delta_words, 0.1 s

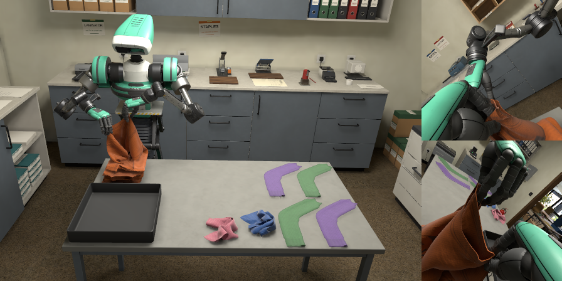R -489 772 1655, 27 95 -14, 86 -30 -42, 0, tips 13 43 125, 21 53 126, 2 49 126, -12 46 122, -28 49 109. L -398 716 1698, -29 96 -4, 95 29 12, 0, tips 14 -40 125, 21 -53 126, 2 -49 125, -13 -47 121, -28 -49 109. Base. Camera 1012, 1 44 90, 100 -3 0

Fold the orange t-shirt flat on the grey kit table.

R right 0t506533484i497478490m503489494r500501500l500500500 L down 2 near 1t504465483i498522491m502509495r500499501l500500500 B500500500
